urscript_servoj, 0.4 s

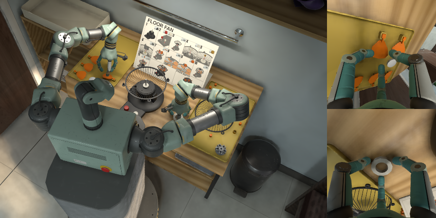R joints 101 56 -122 127 -122 80 -140, 379 -272 795, 0 0 -100, 99 15 0, 59, tips 0 -37 147, 32 19 147, -33 18 147. L joints 96 17 -117 62 -99 110 -150, 540 168 831, -35 9 -93, -84 -46 27, 40, tips 0 28 147, 25 -14 146, -24 -14 146. Torso joints 290. Base. Camera -475 -333 2167, 54 9 -84, 24 -97 5
servoj([1.7653, 0.9722, -2.1369, 2.2213, -2.1377, 1.4008, -2.4418]) # right
rq_move(150) # right
set_thumb([0.000, -0.037, 0.147]) # right
set_index([0.032, 0.019, 0.147]) # right
set_middle([-0.033, 0.018, 0.147]) # right
servoj([1.6672, 0.2958, -2.0350, 1.0751, -1.7294, 1.9115, -2.6126]) # left
rq_move(182) # left
set_thumb([0.000, 0.028, 0.147]) # left
set_index([0.025, -0.014, 0.146]) # left
set_middle([-0.024, -0.014, 0.146]) # left
set_torso([0.290])
set_base([0.000, 0.000, 0.0000])

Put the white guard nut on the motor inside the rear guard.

servoj([1.7623, 0.9727, -2.1349, 2.2181, -2.1365, 1.3997, -2.4363]) # right
rq_move(172) # right
set_thumb([0.000, -0.029, 0.147]) # right
set_index([0.026, 0.015, 0.147]) # right
set_middle([-0.027, 0.016, 0.147]) # right
servoj([1.6671, 0.2949, -2.0356, 1.0735, -1.7295, 1.9122, -2.6136]) # left
rq_move(183) # left
set_base([0.000, 0.000, 0.0001])
